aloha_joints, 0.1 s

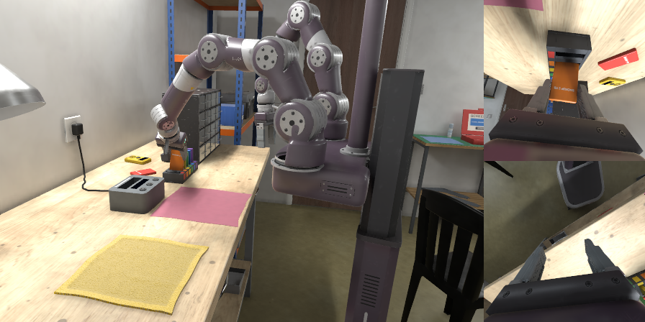R joints 14 13 9 134 -1 29 -6, 301 -252 281, -9 1 -100, 13 99 0, 76. L joints -6 29 45 67 74 41 -132, 554 -4 253, 27 -66 -70, 96 25 12, 51. Torso joints 772. Base. Camera -132 966 562, 39 -88 -27, -91 -41 4
[-0.102, 0.500, 0.786, 1.176, 1.292, 0.718, -2.310, 0.54, 0.248, 0.218, 0.165, 2.344, -0.021, 0.504, -0.098, 0.81, 0.772, 0.000, 0.000, 0.000]

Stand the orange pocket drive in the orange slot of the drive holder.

[-0.089, 0.593, 0.708, 1.137, 1.203, 0.781, -2.177, 0.44, 0.249, 0.216, 0.166, 2.346, -0.021, 0.504, -0.099, 0.81, 0.772, 0.000, 0.000, 0.000]
